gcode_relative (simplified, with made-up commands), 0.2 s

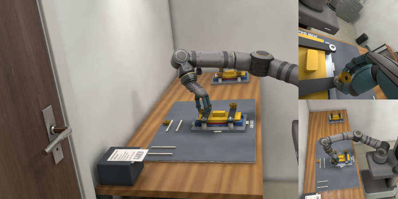R 500 41 852, 0 0 -100, -67 74 0, 22, tips 13 22 104, 20 56 105, 5 57 105. Base. Camera 285 1287 1338, 30 -90 -31, -95 -27 -14

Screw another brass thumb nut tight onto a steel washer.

G91 G1 X0.3 Y-0.1 Z-0.2 A0.1 B0.1 C0.3 S7.0
